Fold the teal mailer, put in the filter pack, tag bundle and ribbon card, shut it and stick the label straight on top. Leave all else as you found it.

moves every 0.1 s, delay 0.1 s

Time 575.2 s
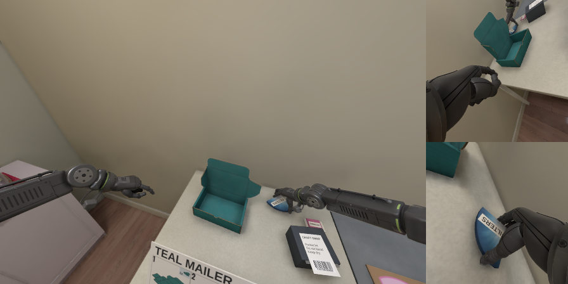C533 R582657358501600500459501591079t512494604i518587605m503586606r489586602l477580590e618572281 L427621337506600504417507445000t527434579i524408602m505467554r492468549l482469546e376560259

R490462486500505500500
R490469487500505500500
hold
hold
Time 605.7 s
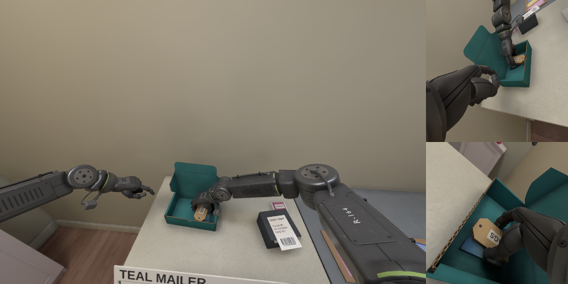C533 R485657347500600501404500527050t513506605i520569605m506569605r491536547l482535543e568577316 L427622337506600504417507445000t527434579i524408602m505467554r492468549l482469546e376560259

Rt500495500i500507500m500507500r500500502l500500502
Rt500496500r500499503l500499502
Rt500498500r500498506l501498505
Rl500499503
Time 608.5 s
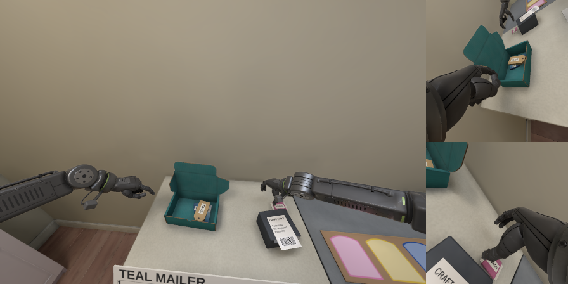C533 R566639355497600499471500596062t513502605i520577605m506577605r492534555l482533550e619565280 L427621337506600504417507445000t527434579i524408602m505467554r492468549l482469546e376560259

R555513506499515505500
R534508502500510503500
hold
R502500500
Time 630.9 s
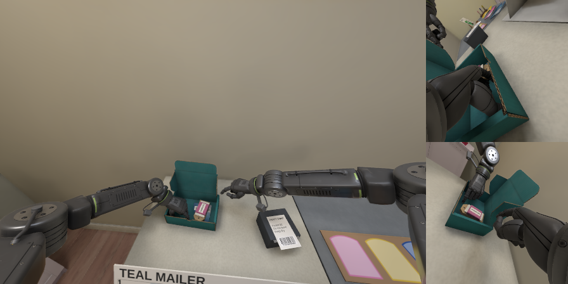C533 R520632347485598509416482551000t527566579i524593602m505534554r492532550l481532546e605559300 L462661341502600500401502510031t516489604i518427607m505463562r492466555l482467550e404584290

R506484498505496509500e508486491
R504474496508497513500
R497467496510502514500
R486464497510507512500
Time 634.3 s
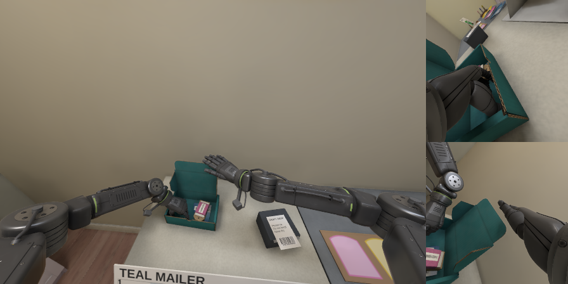C533 R500608354468583546437446555025t547587563i522621581m504629586r485622582l467603571e601581299 L462661341502600500401502510031t516489604i518428607m505463562r492466555l482467550e404584291

R479518516508503499500
R492523506t499500500
R498525500
R498519490502500500500t498501500
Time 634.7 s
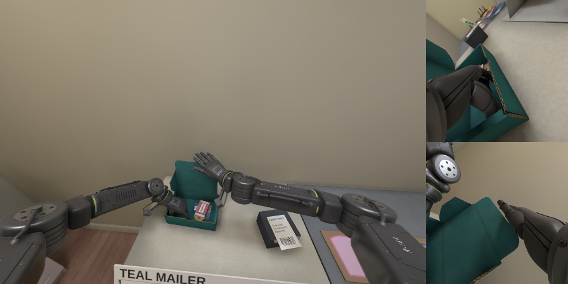C533 R492613361472578556439440552025t548587562i522621581m504629586r485622582l467603571e591589303 L462661341502600500401502510031t516489604i518427607m505463562r492466555l482467550e405584290

R497512480503500500500
R496507473503500500500t499500500i500497503
R495507470503500499500t499500500i501497503e501512492
R495510471t501500500e500511492
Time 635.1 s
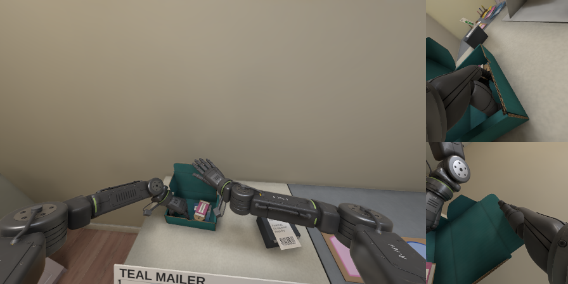C533 R491617356471576558439438550026t546588562i522623578m504629586r485622582l467603571e591595300 L462661341502600500401502510031t516489604i518427607m505463562r492466555l482467550e404584290

R495514472502500499500t501500500e499513491
R496518476i502497504
R497523480502500499500i501495505r500501499
R499528489502500499500i500499502
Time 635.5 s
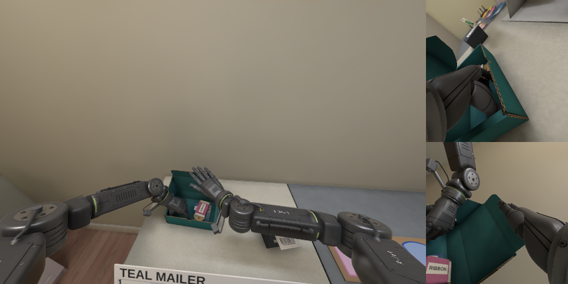C533 R489621347471574561439437548026t547587562i523621580m502631583r485623581l467603571e591600297 L462661341502600500401502510031t516489604i517427607m505463562r492466555l482467550e404584291

R500533499502500498500i499500500m502497504r501498503
R502535509502500498500m503496505r500496505
R502534513502500499500m502496505r500496505l500499502
R502531514502500499500i500499500m502495506r500497503e494510495
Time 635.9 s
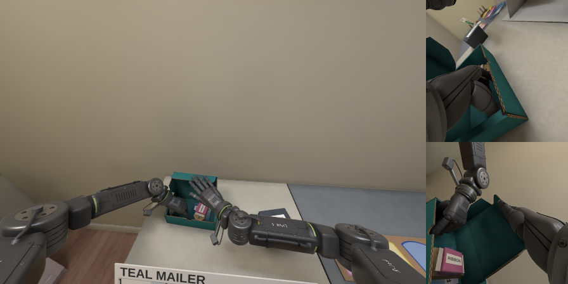C533 R489629346472572564438436545025t547587562i522619583m503631583r485624580l467604571e590606293 L462661341502600500401502510031t516489604i517427607m505463562r492466555l482467550e405584291

R502529515i500502497l500499501
R503525518i500503495l500498502
R504522520m501495505r500498502l500499500
R503515516i500503496
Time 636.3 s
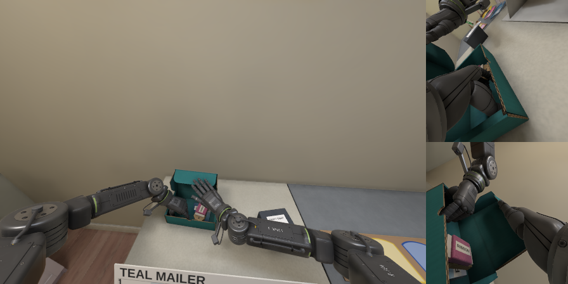C533 R490638350472570566438435543023t547587562i522618585m504629586r485622581l467603572e588609291 L462661341502600500401502510031t516489604i518427607m505463562r492466555l482467550e405584291

Ri500499500m500498502r500497503
Rl500500499
Ri500503496l500500499
Rm500501500
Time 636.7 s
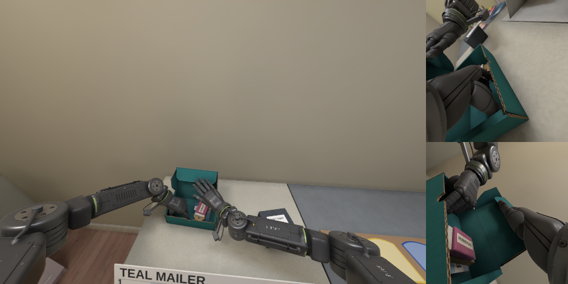C533 R490642354472570566438435543021t547587562i522616587m505626589r485622581l467603572e586610291 L462661341502600500401502510031t516489604i518427607m505463562r492466555l482467550e405584291

Rm500501499l499500499
Rm499502498l499500498
Ri501502497m499500499l499500498
Ri500499500m499502498r500498503l500500498
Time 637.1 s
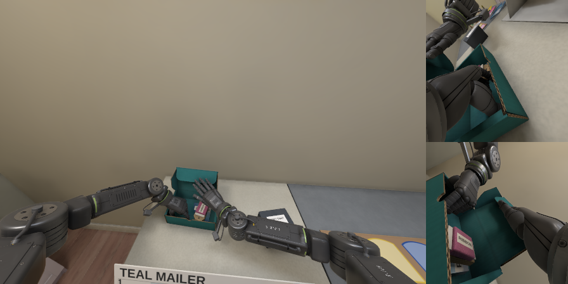C533 R490642354472570566438435543022t547587562i522618584m504627589r485622581l466603572e586610291 L462661341502600500401502510031t516489604i518427607m505463562r492466555l482467550e405584291

Ri501502497m499502497l500500497
Rr500497504l500501496
Rm500502497
R500499499i500503496m500502498r500497503l500499500
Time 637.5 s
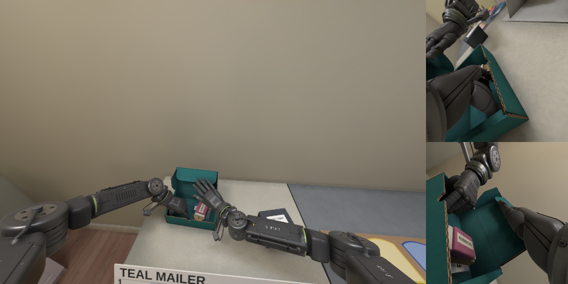C533 R490642354472570566438435543022t547587562i522618585m504627588r485622581l466603570e586610291 L462661341502600500401502510031t516489604i518427607m505463562r492466555l482467550e405584291

R499490489498500500500m500502497r500497504l500499502
R498478478496500500500m500503495r500497503l500499503
R501468476490499501500i500499500m500501499
R506464481483497501500i500502497m500502497r501497503l500499502e520465517
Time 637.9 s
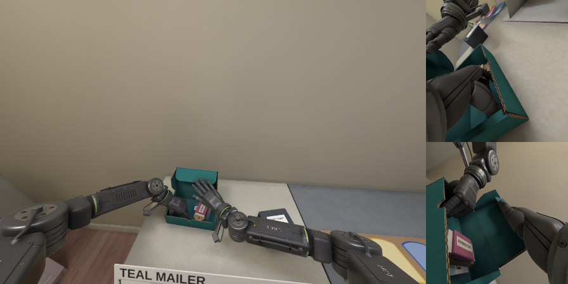C533 R490639351472571565438435544023t547587562i522618584m504628587r485622583l466603570e588609291 L462661341502600500401502510031t516489604i518427607m505463562r492466555l482467550e405584291

R515463487479495502500l500500501e527453518
R524464490478493502500m500502497
R535469492482491501500m500502498r499502497
R543477494486489501500m500503497r499504496 L499504498
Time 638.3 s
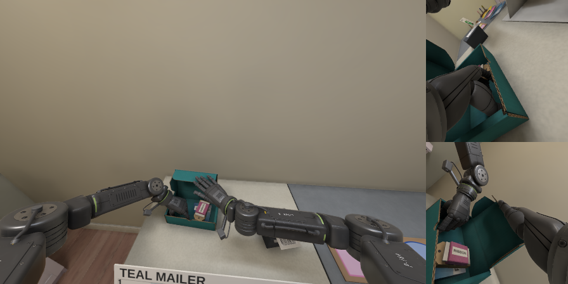C533 R494627344469582548436444554023t547587562i522618585m504628587r486616588l466603572e596596296 L462661341502600500401502510031t516489604i518427607m505463562r492466555l482467550e405584291

R551486497490488501500r499504495 L499485498
R554494499493488500500m500502497 L500464498e487477498
R555500500494487500500r500503497 L501444497501497500500e481465497
R553505502495487499500 L502439494500493500500e479461494
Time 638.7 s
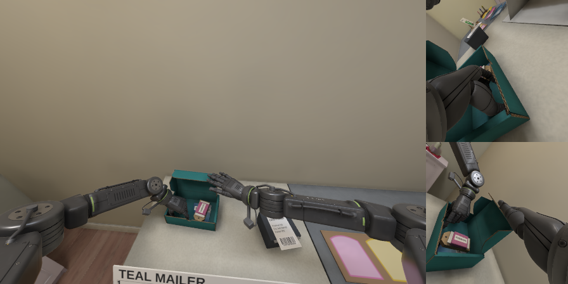C533 R509622342463588532429452552023t547587562i522618585m504629586r485618586l466603572e610579289 L462657340502600499401502510031t516488604i518427607m505463562r492466555l482467550e403581289

R546516510495487496500m500502498 L503445490500488501500
R539528520494488492500r500502497 L505452488499484501500
R534539529493487488500r500502497 L507456487500480501500
R534543533493486485500e455465547 L508457487499478501500
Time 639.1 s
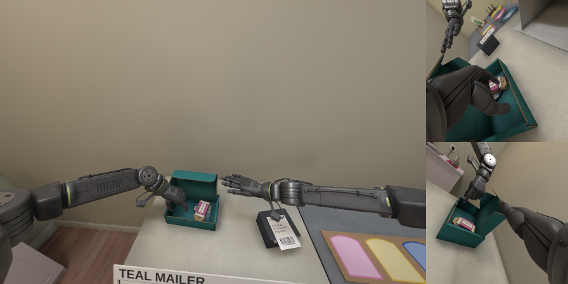C533 R524627345462590520420457542024t547587562i522618585m504630584r485621583l466603572e613561291 L463638338501600500400501499031t516488604i518427607m505463562r492466555l482467550e395568287

R527534525495488487500m500499500e463483535 L511458489499477501500
R517519512e479494519 L515460492499477502500e501459499
Ri500499500m500499501e491499507 L519462495499477503500e507460504
Ri501502497 L520463497498476503500e514459507
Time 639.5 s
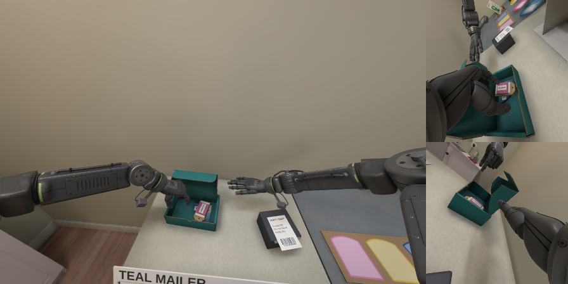C533 R535639353473596510410471533024t547587562i522618585m504629585r486620584l466603572e601552302 L467623334499600500404499473031t516488604i518427607m505463562r492466555l482467550e392556283

R500500499500500499500 L520464498498476503500e516463507
L519465499498476503500e517464506
Ri500503496 L515474499499482503500e516474506
L508485499e509485503
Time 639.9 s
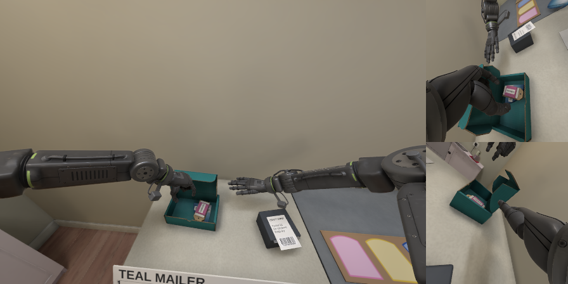C533 R535640354474596510410472532023t547587562i522618585m504629585r486620584l466603572e600552303 L473611334495600497415494447031t516488604i518427607m505463562r492466555l482467550e396542285

L503494499500496500500
hold
hold
hold
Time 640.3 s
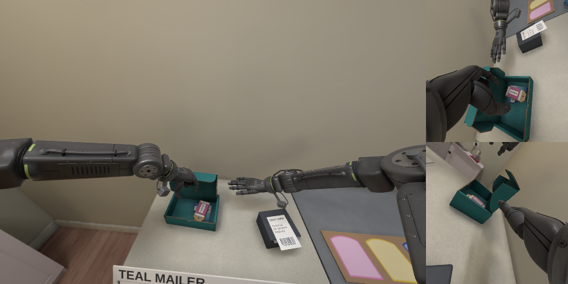C533 R535640354474596510409472532023t547587562i522618585m504629585r486620584l466603572e600552303 L476607334494600496420493440031t516488604i518427607m505463562r492466555l482467550e398538286

hold
R500499498
hold
hold
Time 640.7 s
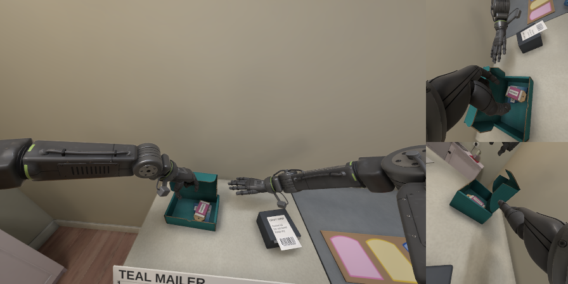C533 R535640354474596510410472532023t547587562i522618585m504629585r486620584l466603572e600552303 L476607334495600496420493440031t516488604i518427607m505463562r492466555l482467550e398538286

R500499498
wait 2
Rr500501498
Rt500499501i500499500m500497503
Rt500494507i501496504m500473518r500490508l500497503
Rt496489512i502485511m500427514r503449517l503473515
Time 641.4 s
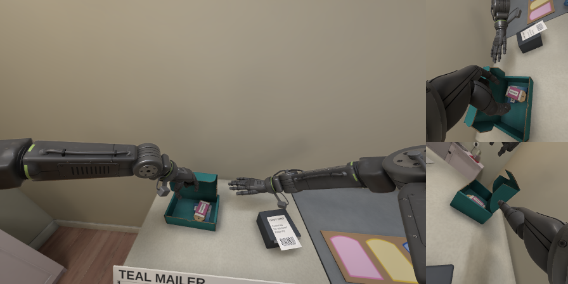C533 R535639353474596510409472532020t547586565i522615588m504621593r486616588l466602573e600552302 L476607334495600496420493440031t516488604i518427607m505463562r492466555l482467550e398538286

Rt489484514i503484512m501412477r505418492l511439506
Rt483485511i501482510m501439452r505429455l515435476
Rt486490505m501478459r503466450l509459462
Rt492496500i500493503m500497484r501495472l505490470
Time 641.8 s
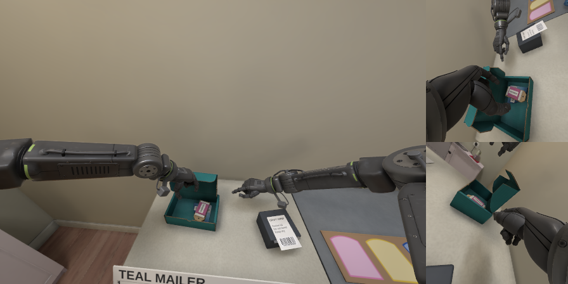C533 R535640353474596510409472532000t532570579i524596600m505534565r491531567l478533567e600552302 L476607334495600496420493440031t516488604i518427607m505463562r492466555l482467550e398538286

Rt498498499i500498501m500500494l502500487
R499499499t500498500m500501496r500501496l501501495 L500500499t497499500i498497499
R493503505500498500500r500501497e492506507 L506499508496496501500i495500498
R485509513499495499500e483515515 L515497521491490501500i495507499
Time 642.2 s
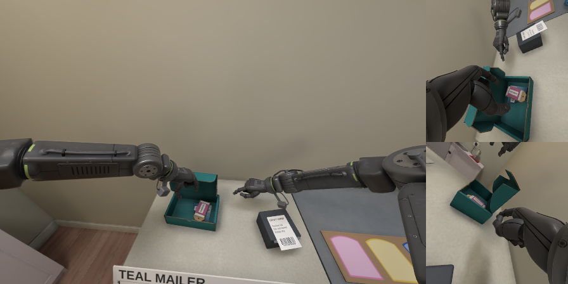C533 R535639353474596510409472532000t528567579i524593602m505534555r492531551l482531546e600552302 L476607334495600496421493440031t514488604i517426606m505463562r492466555l482467550e398538286

R479514521499493499500t499499501m500500499e473521522 L523495533486485502500t499496500i497501500
R476516525499492498500e470524523 L527494539484483502500t499501500i499500500
R475517525500491498500 L527497540484483502500t500501500i500503499
R474515524500491498500e466529519 L527499538485482501500t500497500i500505499
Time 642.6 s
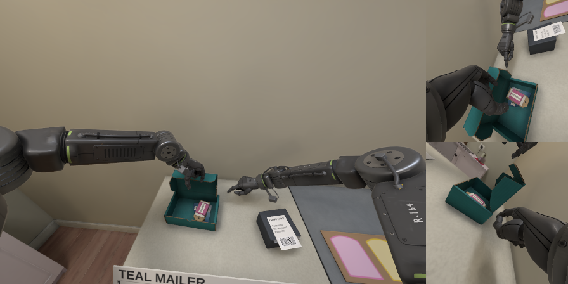C533 R528644360475597506407474525000t527566580i524593602m505534554r492532550l482532546e593557308 L483606345495598479432481430028t513487604i512429606m505463562r492466555l482467550e409538294

R474515518500493499500e469529515 L526503537486482501500t500501500i500501500
R474516512500495499500e474529510 L526505537485482502500i500501500
R475516505e479526507 L524508533486484502500t500502500
R476515501 L522511526488486501500
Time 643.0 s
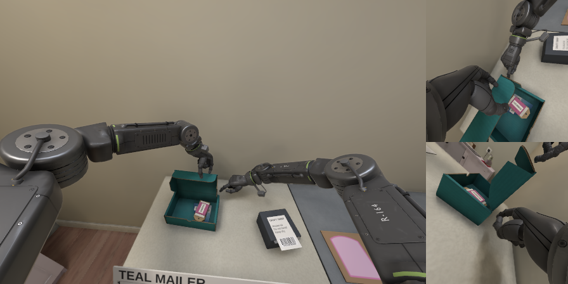C533 R519650366476597504404476517000t527566580i524593602m505534554r492532549l482532546e583566313 L492607357499592460447466422027t513487604i512433605m505463562r492466555l482467550e426543303

R480512496 L514517511493490501500
R485508493 L507524497
R491504492 L501521490
L499513491
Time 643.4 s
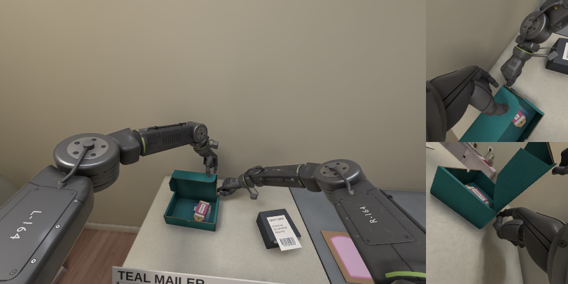C533 R513654365476597504404476517000t527566580i524593602m505534554r492532549l482532546e578571314 L497613361503588452456458420027t513488604i513433605m505463562r492466555l482467550e438549306

hold
hold
Rt501500499
Lt500498500
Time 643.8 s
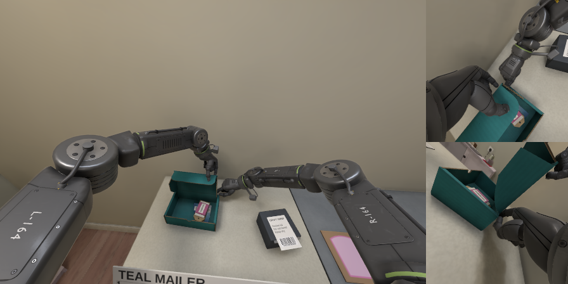C533 R512655365476597504404476517000t527565579i524593602m505534554r492532549l482532546e578571314 L497615360503588452457458420028t513489604i513433605m505463562r492466555l482467550e437551306

hold
hold
L498500499
Lt500498501
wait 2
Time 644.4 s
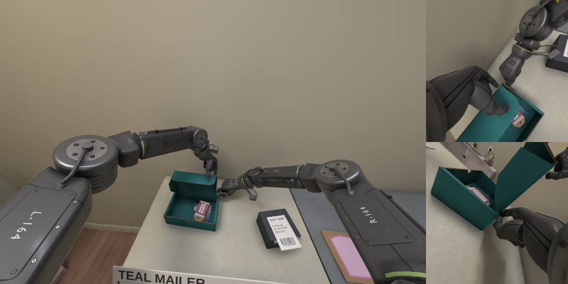C533 R512655365476597504404476517000t527565579i524593602m505534554r492532549l482532546e578571314 L497615360503588453457458420027t513488605i513433605m505463562r492466555l482467550e437551306

Lt499498500
Rt500500501 L499499498
L498500496502500499500
L496502487508499497500t499498499
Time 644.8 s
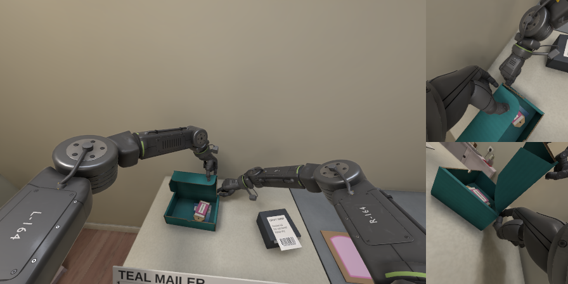C533 R512655365476597504404476517000t527565579i524593602m505534554r492532549l482532546e578571314 L497615360503588453457458420026t513487605i513433605m505463562r492466555l482467550e437551306

L494505478514499494500e466482491
L493508470518498492500t499499499
R498499498 L493510467519498491500
R499499498 L493513467519499491500t499501500e470484487
